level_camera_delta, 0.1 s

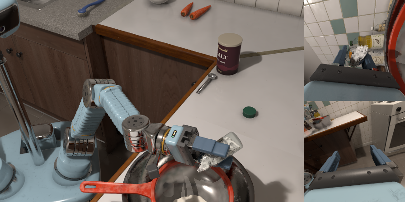R -765 746 582, 77 26 -58, -62 10 -78, 94. L 124 577 489, 87 -13 -48, 25 95 20, 46. Camera 1681, -4 64 76, 100 5 0

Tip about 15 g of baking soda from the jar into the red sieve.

R500500500 L503510499493500514490
